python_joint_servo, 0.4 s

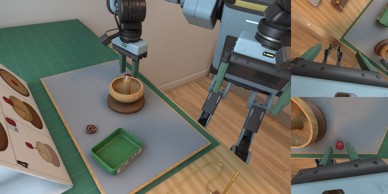R joints -28 104 55 125 94 -83 -123, 401 -370 43, 0 0 -100, -18 -98 0, 44. L joints 136 9 -87 82 -75 97 -106, 502 -10 176, 0 0 -100, 0 -100 0, 110. Torso joints 366. Base. Camera 908 -41 426, -70 -35 -63, -51 86 9
right.servo_j([-0.487, 1.810, 0.968, 2.183, 1.638, -1.451, -2.149])
right.gripper.move(0.044)
left.servo_j([2.374, 0.157, -1.524, 1.431, -1.309, 1.696, -1.844])
left.gripper.move(0.110)
torso.move(0.366)
base.move(0.000, 0.000, 0.000)

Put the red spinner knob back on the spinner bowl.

right.servo_j([-0.518, 1.814, 0.938, 2.180, 1.599, -1.402, -2.147])
